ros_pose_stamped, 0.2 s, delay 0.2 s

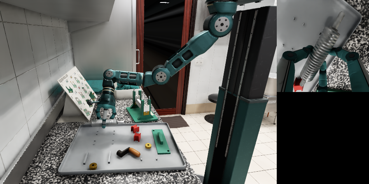R 617 -69 906, 15 -2 -99, -11 -99 1, 38, tips 0 -34 156, 21 12 154, -20 12 154. Base. Camera 590 752 1358, -17 -93 -33, -98 18 1
pose: {position: {x: 0.6171, y: -0.0689, z: 0.9061}, orientation: {x: 0.996, y: -0.056, z: 0.075, w: 0.007}}
gripper: {position: 0.0376}
thumb: {thumb_x: 0.0000, thumb_y: -0.0342, thumb_z: 0.1565}
index: {index_x: 0.0208, index_y: 0.0120, index_z: 0.1535}
middle: {middle_x: -0.0200, middle_y: 0.0116, middle_z: 0.1535}
base: {forward: 0.0000, left: 0.0000, turn_left: 0.000}

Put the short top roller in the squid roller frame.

pose: {position: {x: 0.6157, y: -0.0684, z: 0.9154}, orientation: {x: 0.995, y: -0.057, z: 0.077, w: 0.005}}
gripper: {position: 0.0226}
thumb: {thumb_x: 0.0000, thumb_y: -0.0108, thumb_z: 0.1492}
index: {index_x: 0.0092, index_y: 0.0053, index_z: 0.1486}
middle: {middle_x: -0.0141, middle_y: 0.0076, middle_z: 0.1510}
base: {forward: 0.0001, left: 0.0000, turn_left: 0.000}
